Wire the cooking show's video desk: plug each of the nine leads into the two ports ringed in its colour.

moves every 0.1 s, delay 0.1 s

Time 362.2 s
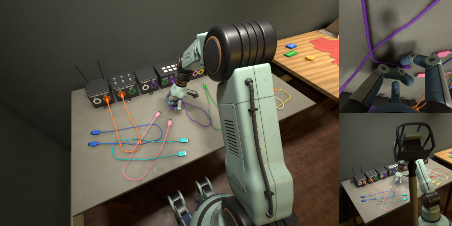C552 R508649376482597484427476436028t500528602i516510632m483510633e533536317

R500500500
hold
Rt500500501i491494502m510494502
Ri489494500m511494500
Ri487492495m513492494
Ri485491489m515491488
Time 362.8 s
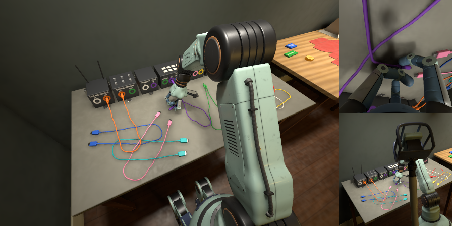C552 R508649376482597484427476436020t500528602i511506634m489506634e533536317

Ri484492485m516491485
Ri483494485m516494485
Ri482498484m518498484
Rt500498496i484497489m516497489
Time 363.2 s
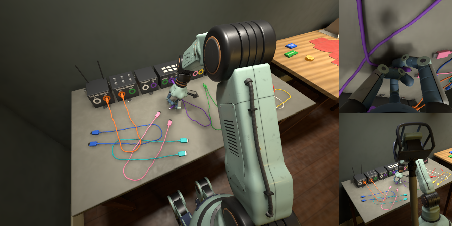C552 R508649376482597484427476436010t500528602i506498629m495498629e533536317

Rt500496498i485497490m515497490
Rt500495500i485496491m515496491
Rt500499500i485497490m515496490
Rt500502501i484497489m516497489
